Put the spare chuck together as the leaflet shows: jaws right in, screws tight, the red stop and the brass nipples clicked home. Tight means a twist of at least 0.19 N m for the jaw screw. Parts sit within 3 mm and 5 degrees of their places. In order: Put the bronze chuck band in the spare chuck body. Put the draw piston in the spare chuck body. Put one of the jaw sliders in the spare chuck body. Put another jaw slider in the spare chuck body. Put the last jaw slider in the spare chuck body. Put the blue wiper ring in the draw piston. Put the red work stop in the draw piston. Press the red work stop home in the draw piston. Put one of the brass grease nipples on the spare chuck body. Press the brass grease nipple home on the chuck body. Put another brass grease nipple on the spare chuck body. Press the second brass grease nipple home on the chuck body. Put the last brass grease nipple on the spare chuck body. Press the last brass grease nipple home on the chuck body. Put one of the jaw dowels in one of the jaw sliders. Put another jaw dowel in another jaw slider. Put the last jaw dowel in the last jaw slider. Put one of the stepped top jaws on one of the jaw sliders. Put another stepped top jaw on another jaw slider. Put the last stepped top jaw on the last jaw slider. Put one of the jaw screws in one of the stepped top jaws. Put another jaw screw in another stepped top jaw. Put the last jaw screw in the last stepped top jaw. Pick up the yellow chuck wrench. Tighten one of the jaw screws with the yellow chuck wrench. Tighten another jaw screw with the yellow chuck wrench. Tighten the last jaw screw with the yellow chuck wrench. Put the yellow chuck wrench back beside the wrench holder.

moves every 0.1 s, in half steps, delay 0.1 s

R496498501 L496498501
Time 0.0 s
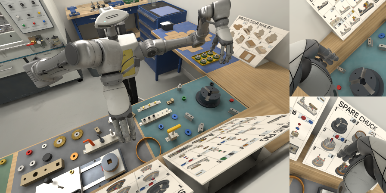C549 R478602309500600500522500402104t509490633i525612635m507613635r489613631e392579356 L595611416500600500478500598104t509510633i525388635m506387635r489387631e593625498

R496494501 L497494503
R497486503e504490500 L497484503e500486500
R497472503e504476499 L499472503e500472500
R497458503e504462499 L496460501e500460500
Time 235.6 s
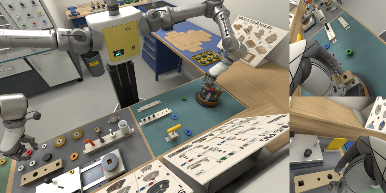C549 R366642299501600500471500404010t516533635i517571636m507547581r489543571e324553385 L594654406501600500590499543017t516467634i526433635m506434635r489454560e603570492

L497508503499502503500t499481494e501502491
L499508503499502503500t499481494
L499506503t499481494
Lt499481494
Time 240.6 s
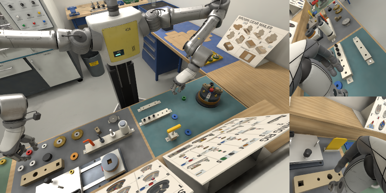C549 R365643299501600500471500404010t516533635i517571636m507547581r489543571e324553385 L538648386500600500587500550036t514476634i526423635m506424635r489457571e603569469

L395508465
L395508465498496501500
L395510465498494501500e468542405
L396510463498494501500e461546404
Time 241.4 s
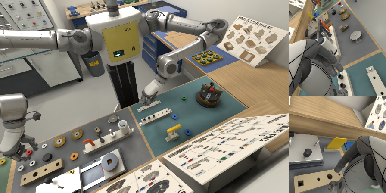C549 R365643299501600500471500404010t516533635i517571636m507547581r489543571e324553385 L495652371500600500583500555036t514476634i526423635m506424635r489457571e589585431

L397514465498494501500
L396516463498494501500
L396516463
L397516465498494501500
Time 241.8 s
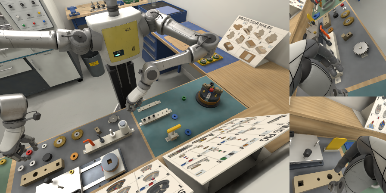C549 R365643299501600500471500404010t516533635i517571636m507547581r489543571e324553385 L473655363500600501581500558036t514476634i526423635m506424635r489457571e574595413

L397518465497494499500e404530438
L397520465497494499500e399526444
L397522465498496501500
L398524464498494501500
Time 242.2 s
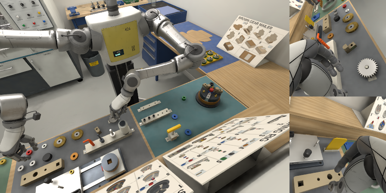C549 R365642299501600500471500404010t516533635i517571636m507547581r489543571e324552385 L451658355501600501579499561036t514476634i526423635m506424635r489457571e555600400

L400526463498494501500
L398528464498494501500
L404532468
L414538471497496499500e403520486
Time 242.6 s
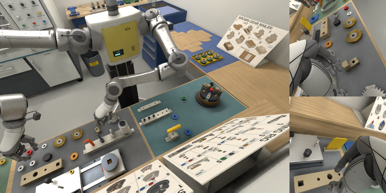C549 R365643299501600500471500404010t516533635i517571636m507547581r489543571e324552385 L430664348501600502577499564036t514476634i526423635m506424635r489457571e533606393

L436538477496496500500e422500487
L463532486496496501500e449488490
L487522494e474486493
L499510498
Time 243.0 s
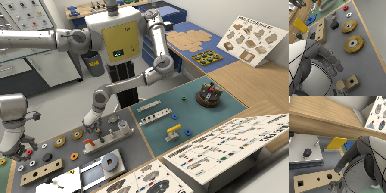C549 R365643299501600500471500404010t516533635i517571636m507547581r489543571e324553385 L416671343501600501576499565036t514476634i526423635m506424635r489457571e518606390

hold
hold
hold
L501506502e493496498
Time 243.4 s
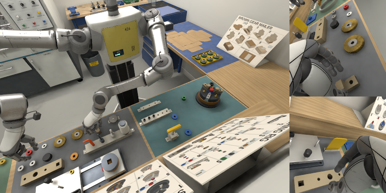C549 R366643299501600500471500404010t516533635i517571636m507547581r489543571e324552385 L416673342500600500575500566036t514476634i526423635m506424635r489457571e517605390

L501514502e490492497
L503524503e488492496
L503528503e489504500
L503528503e490512502
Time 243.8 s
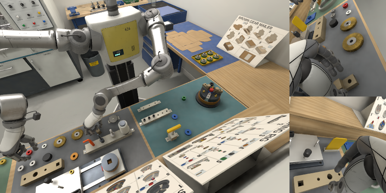C549 R365643299501600500471500404010t516533635i517571636m507547581r489543571e324552385 L415675342500600500575500566036t514476634i526423635m506424635r489457571e516604389

L503520501e493512503
L503510501e492508501
L501502504e494504500
Le496500500
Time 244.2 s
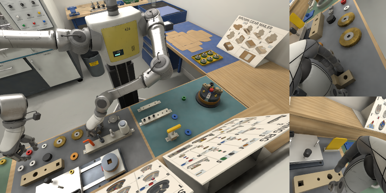C549 R365643299501600500471500404010t516533635i517571636m507547581r489543571e324552385 L416680342500600500575500566036t514476634i526423635m506424635r489457571e515606390

Lt500499500i500501500m500502500
Lt501496500i500505500m500505500
hold
Lt501496500i500505500m500505500
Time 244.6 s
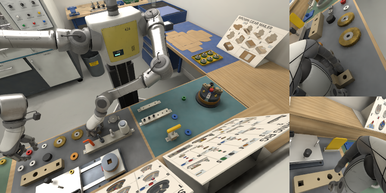C549 R365643299501600500471500404010t516533635i517571636m507547581r489543571e324553385 L416681342500600500575500566032t515474634i526425635m506426635r489457571e515606390

Lt500497500i500505500m500505500
Lt500497500i500505500m500505500
Lt500497500i500505500m500505500
Lt500497500i500505500m501500500
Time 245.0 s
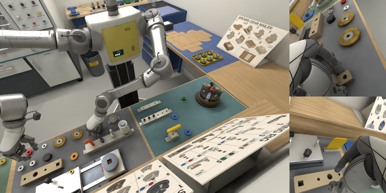C549 R365643299501600500471500404010t516533635i517571636m507547581r489543571e324553385 L416681342500600500575500566022t515470634i526432635m506432635r489457571e515606390

Li499502499m500502499
Lt501490497i499504498m500505497r500499498
Lt502482494i498508497m499509496r500500497
Lt502480493i498510497m499510496r500500497
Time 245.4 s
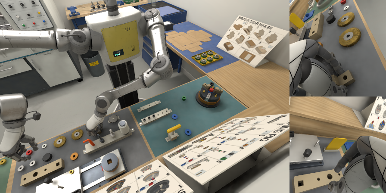C549 R365643299501600500471500404010t516533635i517571636m507547581r489543571e324553385 L416681342500600500575500566019t515469634i526434635m507434635r489457571e515606390

L501496502t501481494r500500497
L501490502t501481494r500500497
L501480502500498500500t501481494r500500497
L503464503500494500500t501481494r500499497
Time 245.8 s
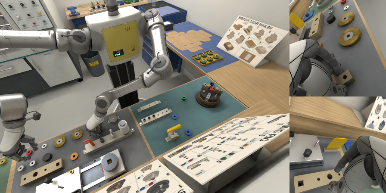C549 R365643299501600500471500404010t516533635i517571636m507547581r489543571e324553385 L416680342500600500575500566017t516467634i525434635m506434635r489456566e515606390

L508448505500488500500t501481494r500499497
L528430511500480500500t501481494r500499497
L549418516500476500500t501481494
L572420522499472498500t500481494r500499498
